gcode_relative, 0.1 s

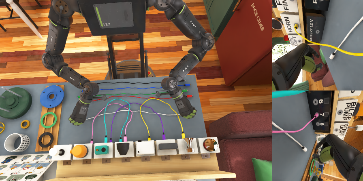R 489 -279 63, 9 -73 -67, 100 7 6, 12, tips 15 28 124, 15 66 126, 6 43 74, -10 40 66, -22 39 59. L 485 370 64, 7 73 -68, -100 4 -6, 12, tips 15 -28 124, 16 -66 125, 7 -43 74, -10 -40 66, -21 -39 59. Base. Camera 706 96 988, -37 -2 -93, 5 100 -4

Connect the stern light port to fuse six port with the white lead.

T1 G91 G1 X1.1 Y-0.3 Z-4.5 A0.5 B-0.1 C-0.7 S12.2
T2 G91 G1 X0.6 Y2.1 Z-3.8 A0.0 B0.3 C0.7 S12.5
